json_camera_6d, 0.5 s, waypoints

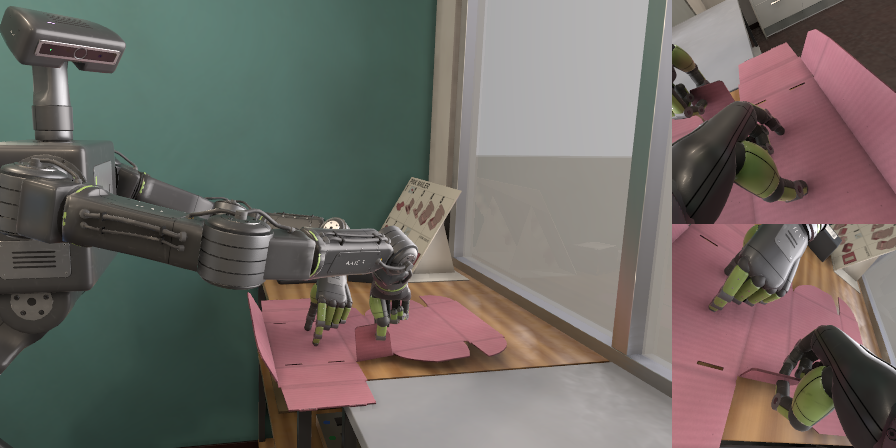R 84 218 1075, -1 99 17, 6 -17 98, 0, tips 17 35 106, 19 50 107, 6 45 72, -10 40 62, -21 39 56. L -48 225 1180, -31 95 10, -23 -18 96, 45, tips 16 -6 125, 15 -88 125, 6 -44 73, -10 -41 65, -21 -40 58. Base. Camera 444, 2 -98 -17
{"right": {"position": [0.084, 0.218, 1.075], "rotation": [-0.998, -0.018, 0.055, 0.057, -0.167, 0.984], "gripper": 0.000, "thumb": [0.017, 0.035, 0.106], "index": [0.019, 0.050, 0.107], "middle": [0.006, 0.045, 0.072], "ring": [-0.010, 0.040, 0.062], "little": [-0.021, 0.039, 0.056]}, "left": {"position": [-0.048, 0.225, 1.180], "rotation": [-0.923, -0.271, -0.273, -0.230, -0.181, 0.956], "gripper": 0.045, "thumb": [0.016, -0.006, 0.125], "index": [0.015, -0.088, 0.125], "middle": [0.006, -0.044, 0.073], "ring": [-0.010, -0.041, 0.065], "little": [-0.021, -0.040, 0.058]}, "base": [0.000, 0.000, 0.000]}

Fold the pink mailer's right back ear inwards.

{"right": {"position": [0.056, 0.208, 1.066], "rotation": [-0.998, -0.019, 0.059, 0.061, -0.165, 0.984], "gripper": 0.000, "thumb": [0.020, 0.056, 0.092], "index": [0.024, 0.030, 0.091], "middle": [0.006, 0.045, 0.068], "ring": [-0.010, 0.040, 0.058], "little": [-0.021, 0.039, 0.053]}, "left": {"position": [-0.050, 0.235, 1.184], "rotation": [-0.923, -0.271, -0.273, -0.229, -0.185, 0.956], "gripper": 0.048, "thumb": [0.015, -0.003, 0.125], "index": [0.015, -0.090, 0.125], "middle": [0.006, -0.044, 0.072], "ring": [-0.010, -0.041, 0.065], "little": [-0.021, -0.040, 0.059]}, "base": [0.000, 0.000, 0.000]}
